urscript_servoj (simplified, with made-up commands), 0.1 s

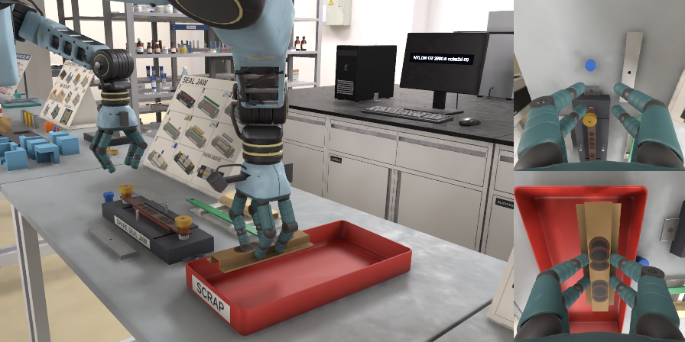R joints 85 68 -118 112 -106 61 143, 391 -299 921, 0 0 -100, 7 100 0, 24, tips 18 -20 131, 19 20 130, -19 20 131, -19 -20 131. L joints 76 56 -104 120 -110 73 68, 373 193 951, 0 0 -100, 100 0 0, 37, tips 19 27 131, 19 -26 131, -19 -27 131, -19 27 131. Torso joints 831. Base. Camera -53 -843 1232, 60 75 -27, 78 -62 0
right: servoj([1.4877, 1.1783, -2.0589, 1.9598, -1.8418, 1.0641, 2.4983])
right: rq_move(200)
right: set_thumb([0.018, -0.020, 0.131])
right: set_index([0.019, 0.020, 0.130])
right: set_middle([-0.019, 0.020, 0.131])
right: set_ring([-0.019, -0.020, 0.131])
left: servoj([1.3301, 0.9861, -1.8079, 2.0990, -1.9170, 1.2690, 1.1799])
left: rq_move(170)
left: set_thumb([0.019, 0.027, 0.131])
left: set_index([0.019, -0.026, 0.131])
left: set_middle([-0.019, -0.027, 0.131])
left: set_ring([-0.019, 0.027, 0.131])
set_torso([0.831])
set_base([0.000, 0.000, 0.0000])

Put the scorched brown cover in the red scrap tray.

right: servoj([1.4798, 1.1740, -2.0619, 1.9522, -1.8509, 1.0570, 2.5008])
right: rq_move(234)
right: set_thumb([0.018, -0.013, 0.129])
right: set_index([0.019, 0.008, 0.126])
right: set_middle([-0.019, 0.007, 0.127])
right: set_ring([-0.019, -0.007, 0.126])
left: servoj([1.3302, 0.9862, -1.8081, 2.0999, -1.9176, 1.2693, 1.1808])
left: set_thumb([0.019, 0.027, 0.130])
